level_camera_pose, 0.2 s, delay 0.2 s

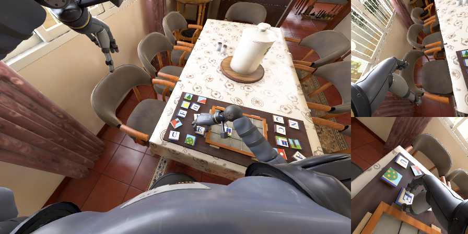R 144 613 302, 0 100 0, -95 0 31, 38, tips 15 17 124, 24 69 126, 6 72 127, -10 42 57, -22 42 52. L -215 232 388, 0 100 0, 18 0 -98, 96, tips 15 12 123, 21 -106 124, 4 -106 125, -13 -107 122, -28 -104 102. Base. Camera 653, 0 84 54, 100 0 0
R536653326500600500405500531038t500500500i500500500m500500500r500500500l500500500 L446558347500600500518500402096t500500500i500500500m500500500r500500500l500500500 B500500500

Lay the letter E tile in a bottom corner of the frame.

R535654326500600500405500531023t501508499i499493498m500491497r500501498l500500499
